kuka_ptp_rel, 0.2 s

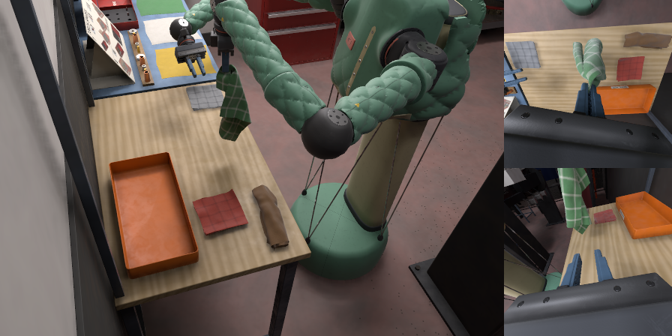R joints 61 66 -70 110 -38 56 -78, 675 -220 1054, -12 92 -37, 99 13 0, 25. L joints 98 35 -80 115 102 -100 66, 645 43 1242, 0 0 -100, 26 96 0, 2. Torso joints 733. Base. Camera 966 1176 2011, -25 -65 -72, -95 31 5

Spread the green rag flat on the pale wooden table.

R: PTP_REL {A1 1.02, A2 -1.71, A3 0.18, A4 -0.68, A5 -0.21, A6 1.42, A7 0.99}
L: PTP_REL {A1 -0.48, A2 -0.11, A3 0.57, A4 0.25, A5 -0.16, A6 -0.42, A7 -6.26}
L: GRIP(0.0)
